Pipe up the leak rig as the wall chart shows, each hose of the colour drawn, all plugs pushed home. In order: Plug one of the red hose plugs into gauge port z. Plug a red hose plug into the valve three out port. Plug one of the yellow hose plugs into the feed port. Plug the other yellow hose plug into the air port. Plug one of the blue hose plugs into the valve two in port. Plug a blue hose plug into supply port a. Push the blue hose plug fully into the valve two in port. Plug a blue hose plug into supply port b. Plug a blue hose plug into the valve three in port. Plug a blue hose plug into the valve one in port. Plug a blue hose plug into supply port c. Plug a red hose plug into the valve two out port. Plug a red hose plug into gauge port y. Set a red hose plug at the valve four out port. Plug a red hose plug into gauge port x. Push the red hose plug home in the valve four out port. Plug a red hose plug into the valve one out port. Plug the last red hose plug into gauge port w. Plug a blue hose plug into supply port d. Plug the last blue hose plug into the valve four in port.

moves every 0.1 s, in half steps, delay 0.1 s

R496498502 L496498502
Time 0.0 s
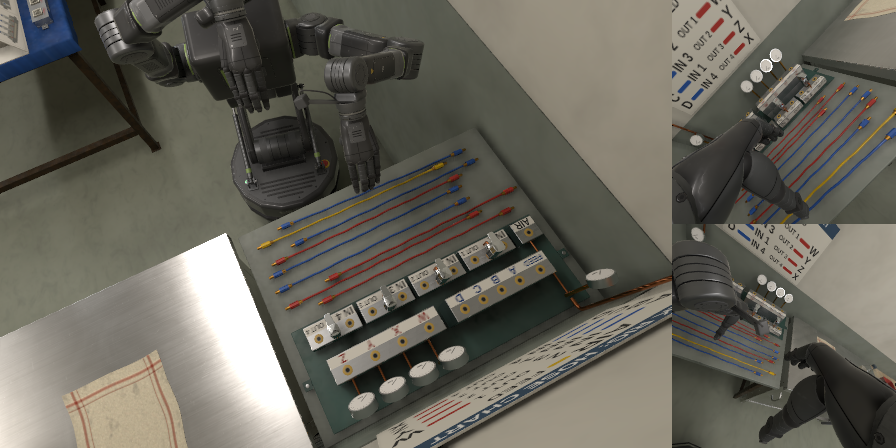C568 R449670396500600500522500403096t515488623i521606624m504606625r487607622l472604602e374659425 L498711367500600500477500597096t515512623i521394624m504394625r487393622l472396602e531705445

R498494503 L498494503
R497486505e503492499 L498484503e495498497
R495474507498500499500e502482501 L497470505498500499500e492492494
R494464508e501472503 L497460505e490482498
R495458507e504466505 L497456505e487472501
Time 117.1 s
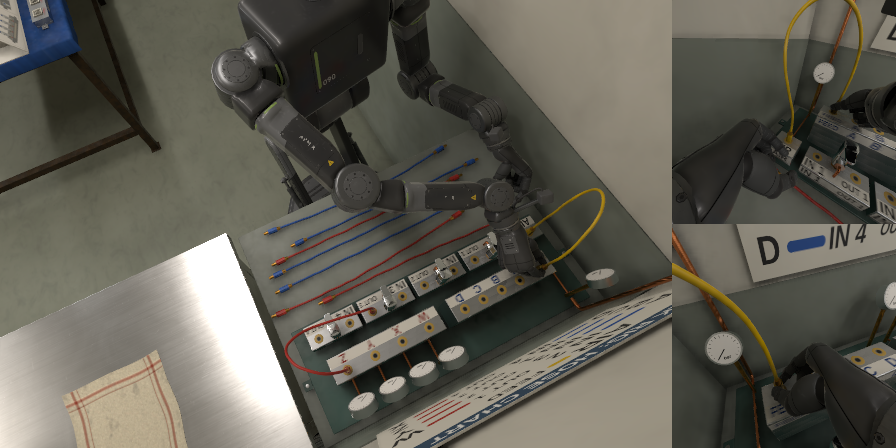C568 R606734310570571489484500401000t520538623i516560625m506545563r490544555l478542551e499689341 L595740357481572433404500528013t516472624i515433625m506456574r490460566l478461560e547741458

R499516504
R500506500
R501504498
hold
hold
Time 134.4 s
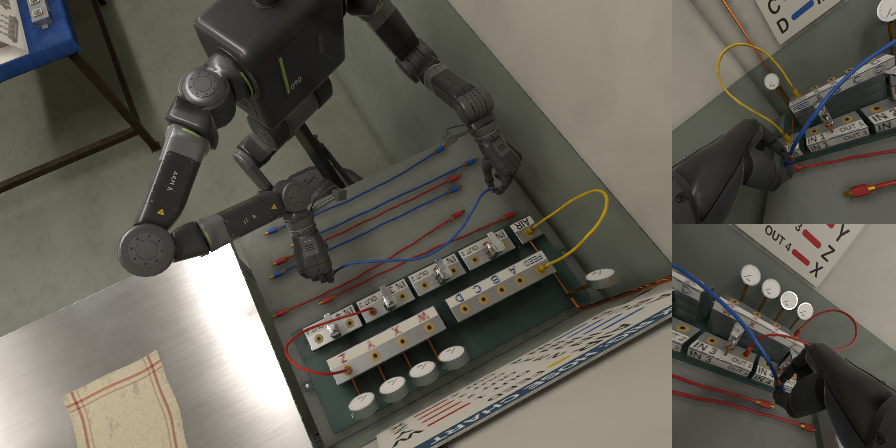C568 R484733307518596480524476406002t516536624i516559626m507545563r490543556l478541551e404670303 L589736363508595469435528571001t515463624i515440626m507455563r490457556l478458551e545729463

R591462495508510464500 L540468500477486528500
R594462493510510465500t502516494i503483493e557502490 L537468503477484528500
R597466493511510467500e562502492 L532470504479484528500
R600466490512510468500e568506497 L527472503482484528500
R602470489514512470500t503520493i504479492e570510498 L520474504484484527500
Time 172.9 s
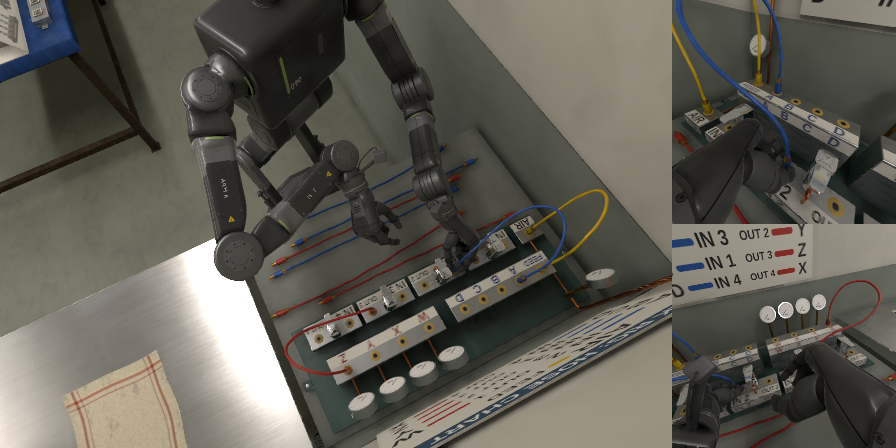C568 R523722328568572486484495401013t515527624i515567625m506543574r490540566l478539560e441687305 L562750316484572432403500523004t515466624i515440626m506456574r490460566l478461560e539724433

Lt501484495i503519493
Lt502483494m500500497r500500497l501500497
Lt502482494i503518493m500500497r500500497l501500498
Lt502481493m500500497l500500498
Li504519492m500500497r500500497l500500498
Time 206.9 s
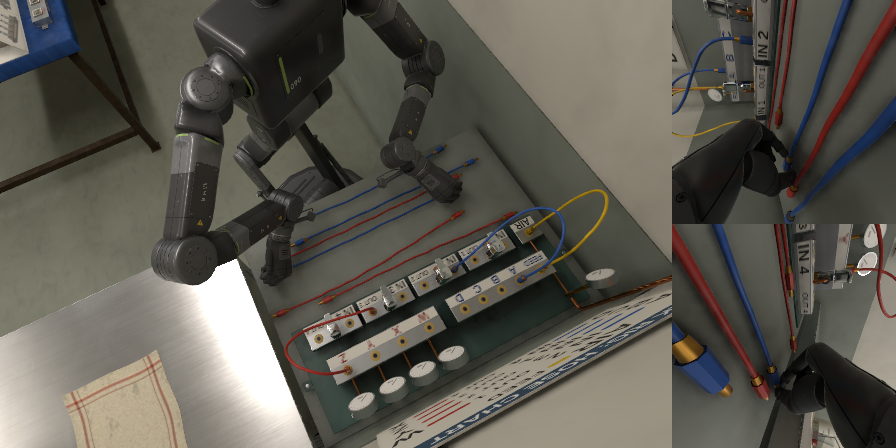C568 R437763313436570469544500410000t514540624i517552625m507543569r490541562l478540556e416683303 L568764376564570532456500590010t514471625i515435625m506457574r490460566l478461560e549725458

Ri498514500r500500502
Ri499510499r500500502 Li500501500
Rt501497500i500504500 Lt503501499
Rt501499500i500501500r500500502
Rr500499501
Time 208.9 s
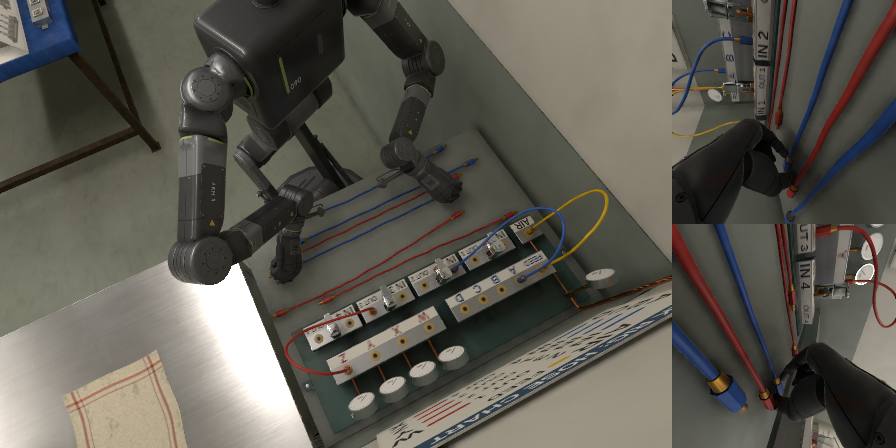C568 R445764317436570469544500410011t515529624i515567625m507543574r490540566l478539560e424686303 L567764376564570532456500590010t515471625i515436625m506457574r490460566l478461560e549725458

R511498506t501505499i501496499m500500499l501500499e518500500
Rt501511497i501490497m500500497r500500497l501500497 Lt503500500
hold
Rt500495501i499502501m500500501r500500501l500500501
Ri499505502l500500502
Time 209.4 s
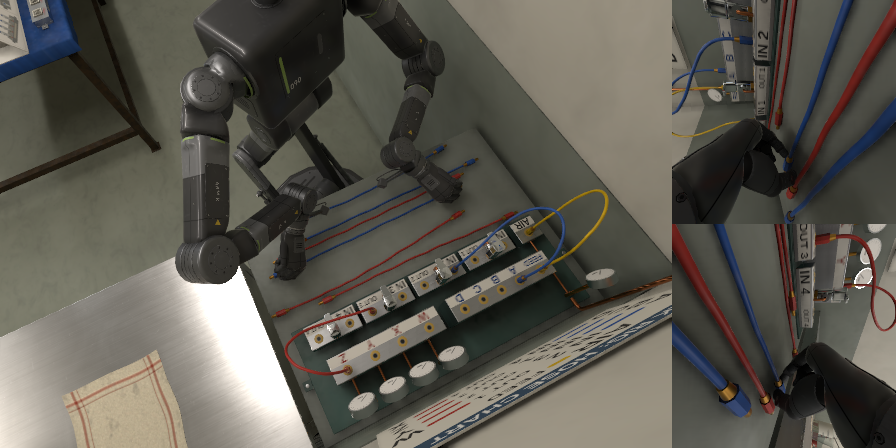C568 R446764317436570469544500410002t515535623i516561624m507544571r491540563l479539557e426686303 L567764376564570532456500590010t515471625i515436625m506457574r490460566l478461560e549725458

R501498502t500492502i499505502 Lt503500499
Rt500499501i500501501l500500501 Lt502498500i500502500
Rt500505500i501494500 Lt500495500i500505500
Rt500507500 Lt500496500
Rt500507500i501493500 Lt500495500i501506500
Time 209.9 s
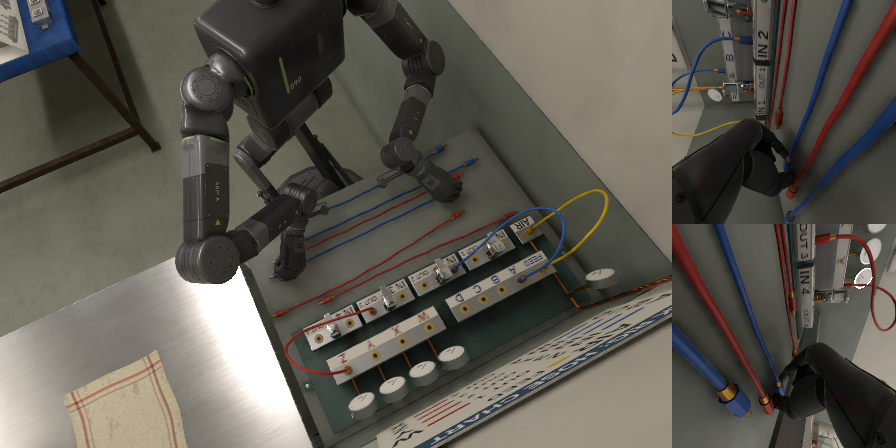C568 R446764317436570469544500410007t515531625i515563626m507543574r491540566l479539560e426686303 L568764376564570532456500590007t515469624i515438626m506457574r490460566l478461560e549725458

Rt500505500i501493500 Lt500495500i501507500
Rt500503499i500496499 Li501507500
Rt501512496i502487495m500500499r499500498l500500499 Lt500497499i501506498
Rt503521491i504479490m500500497r500500497l501500497 Lt502487495i503515494m500500498r500500498l501500498
Rt502517494i503483494r500500497 Lt503478491i505523489m500500497r500500497l501500497
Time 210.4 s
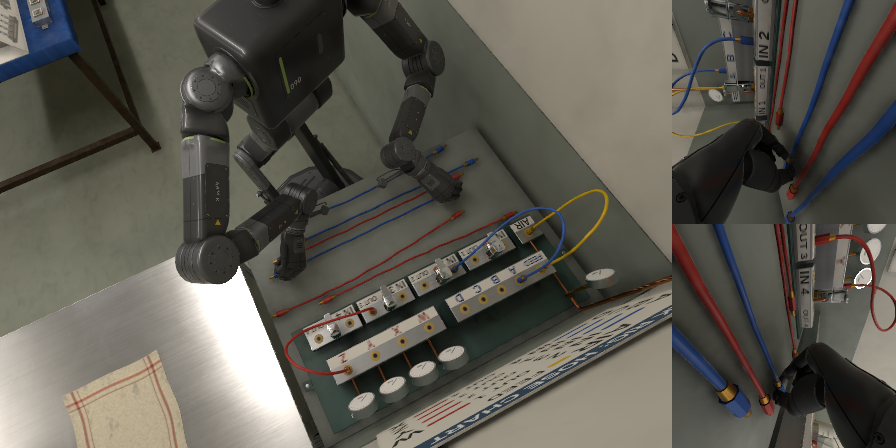C568 R446764317436570469544500410001t515535625i516559626m507544573r490540565l479539559e426686303 L568763376565570532456500590003t515466625i516441626m506457574r490460566l478461560e549725458

Ri503483493m500500497r500500497l501501497 Lt503475490i505526488m500500497
Rt502518493i502481492m500500497r500500497l501500497 Lt503475490m500500497r500500497l501500497
Rt502520492i503478491m500500497r500500497l500500498 L500500503m500500497r500500497
Ri503479491m500500497r500500497l500500498 Lm500500497l501500498
Rt502516495i503484494m500500497r500501497l500500498 Lm500500497r500500497l500500498
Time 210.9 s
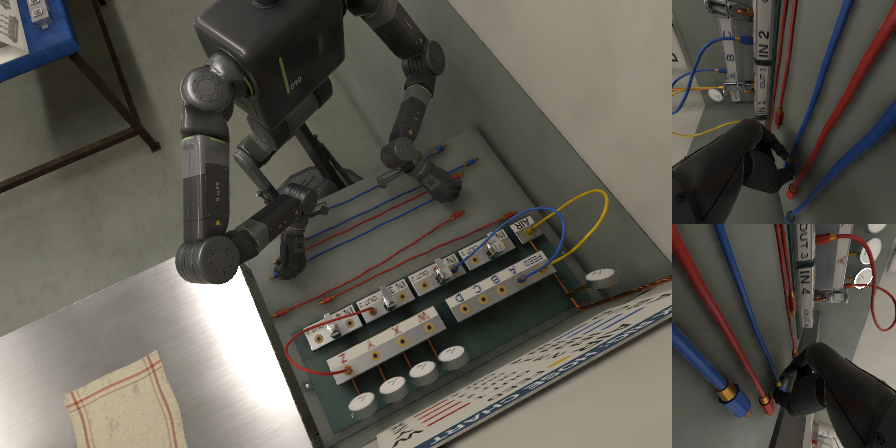C568 R446764317436570469544500410000t515536624i516559625m507544568r491540560l479539555e426686303 L568763376565570532456500590001t515465624i516442626m506456570r490460561l479461555e549725458

Rt502510497i502489496m500500497l500501498
Rm500500497l500501498 Lm500500497r500499497l500500498
Rt502511496m500500497r499501498
Rm500501498l500501499 Lm500500497r500499498l500499498
Rr499501499
Rr500502499l500501499
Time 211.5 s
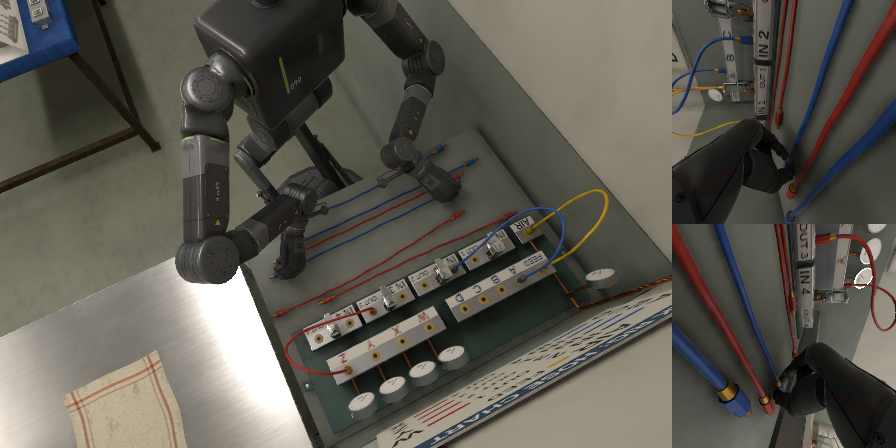C568 R446764317436570469544500410002t515535624i516559625m507544563r490541556l478541551e426686303 L568763376565570532456500590001t515465624i516442626m507456565r490459557l479460552e549725458

R501490502502500496500 L500492503498500504500m500499498r500499499l500499499
R501480502503500492500 L498480501495500510500
R503464503507500486500 L498464501492500515500t503477491i504524490r500499499l500499499
R503454503510500481500 L498454501491500521500t502484495i503517494r499499499
R503448503512500477500 L498448501488500523500t502489497i501512496l500499500
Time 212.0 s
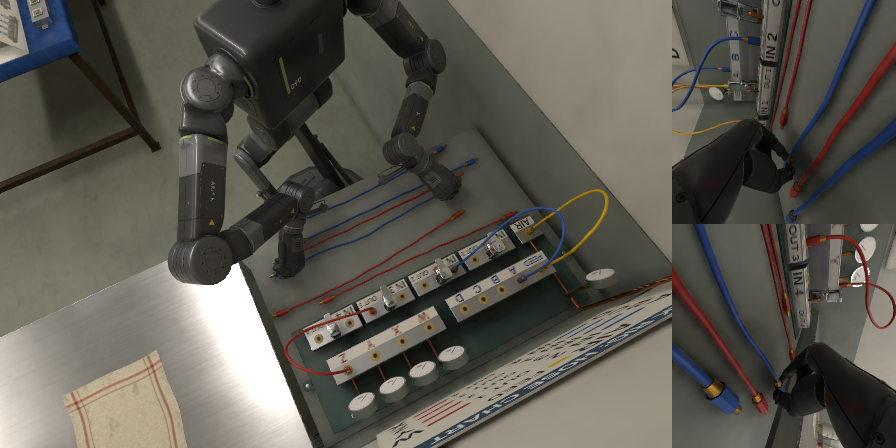C568 R447760317440574471544500410002t515535624i516559625m507545563r490543556l478542551e422683303 L567760376560574529456500590001t515465624i516442626m507455563r490458556l478459551e550724459

R501450502510500475500 L498448501488500523500e519484510
R500464503507500483500 L498466501493500517500t503488496r500499500
L500484500
hold
R501500502500500500500
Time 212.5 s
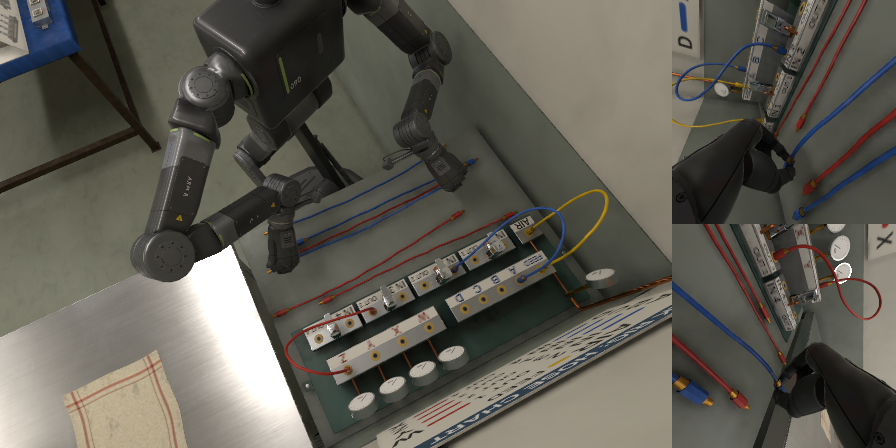C568 R447751318452585477544500410002t515535624i516559625m507545563r490543556l478542551e409675303 L566751376548585524456500590002t515466624i516442626m507455563r490457556l478458551e553722461

hold
hold
hold
R500498503
hold
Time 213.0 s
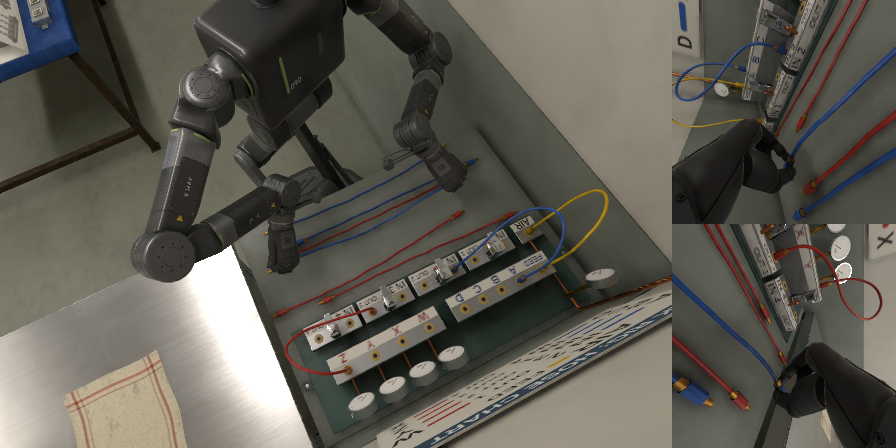C568 R447751318452585477544500410002t515535624i516559625m507545563r490543556l478542551e409675303 L566751376548585524456500590002t516466624i516442626m507455563r490457556l478458551e553722461

hold
R500498503
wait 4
R510488494498502489500 L510492494490498506500
R522480486496502477500t502516495i503485495e479482503 L518484484479496513500t501483494i503516493
R531472478495504470500t502517494i503483494 L524476476472494516500t501482494i503517493
R536470474496506464500 L529474472469494519500
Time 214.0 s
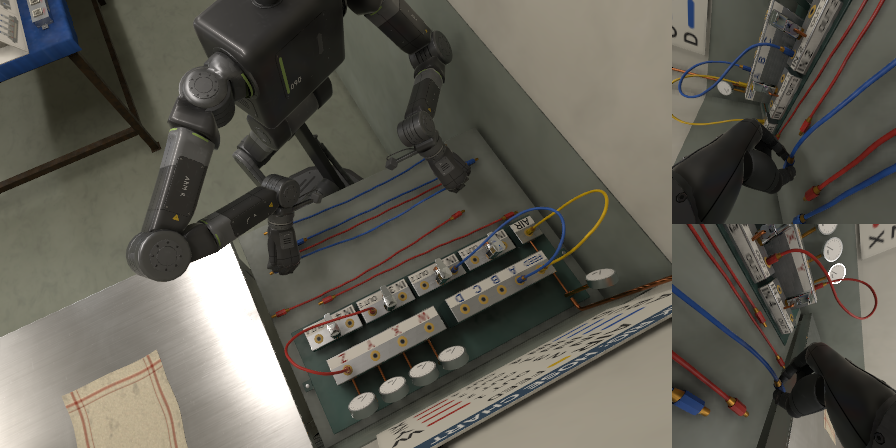C568 R450750316459588476543496410002t515535624i516559625m507545563r490543556l478542551e406673303 L568750373544588518454504589002t516466624i516442626m507455563r490457556l478458551e554721462

R537468473494506463500 L531474471467494520500
R539468475494506463500 L531472471466492519500
R540470476497506463500 L530472474467492520500
R546468476497506463500 L533472474467492523500
R550466478497506463500 L534472476469492522500
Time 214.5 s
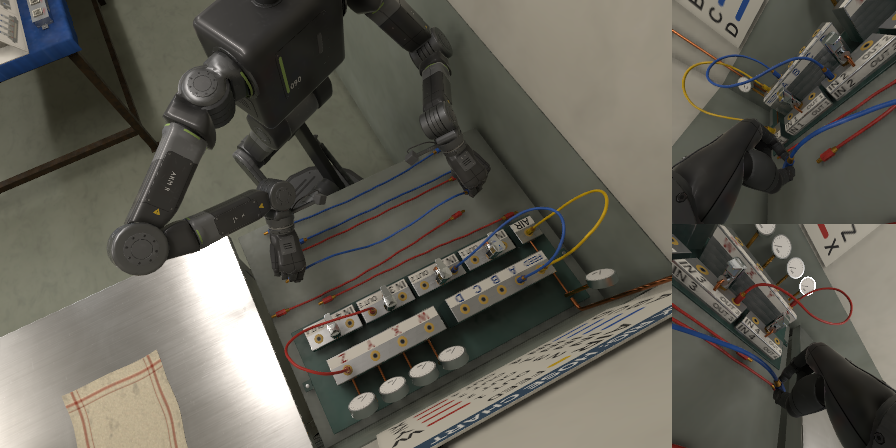C568 R461742309488596475534480408001t515536624i517559626m507545563r490543556l478542551e398670305 L575743365527596494447520582002t515465624i516442626m507455563r490457556l478458551e554721465

R557464480499508462500 L534470478471490522500
R562464481500510463500e515492493 L536468480473490523500e507496499
R571462481503510463500e528492489 L537468481471490525500e506494498
R576460484504510462500e532496488 L538468483473488526500e505496496
R578460486506510464500e535498488 L538468486475486527500
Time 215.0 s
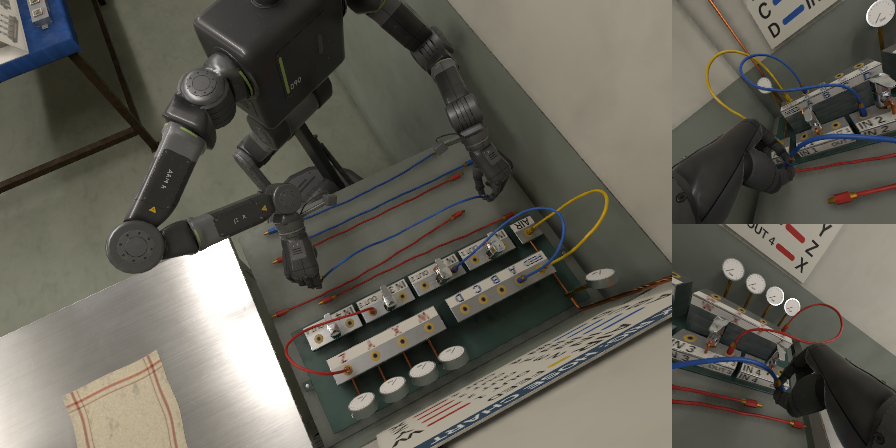C568 R477734303518595475518472406001t515536624i517559626m507545563r490543556l478542551e399668304 L583736358508595470435528571002t515465624i516442626m507455563r490457556l478458551e555721465

R582462488506512464500e549502487 L536468490475486527500
R583462489507512465500 L534468494477486528500t504482494
R588464492508514467500t504516494i502483493 L530470498479484528500
R598466495510516465500 L530470501479482528500
R602470496511516467500e586510492 L525474505482482528500
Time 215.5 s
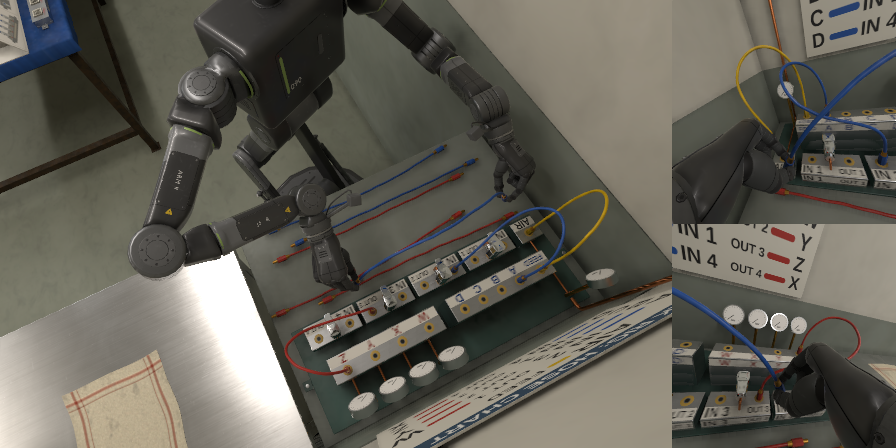C568 R500724300545587477499475403001t515536624i516559626m507545563r490543556l478542551e412668301 L592728354491586450420523556002t515465624i516442626m507455563r490457556l478458551e555720463

R602472499512516471500t503519493i503482493e588504495 L523478509485484529500
R605472502511516472500t503517494i503483494e592504500 L519478510487484527500
R606474504512514474500t503519493i503482493 L515480511488484523500
R606478507509514479500t503522491i504478490 L509482511490484519500
R605480512508514485500t504526489i505475488 L505484509493486517500
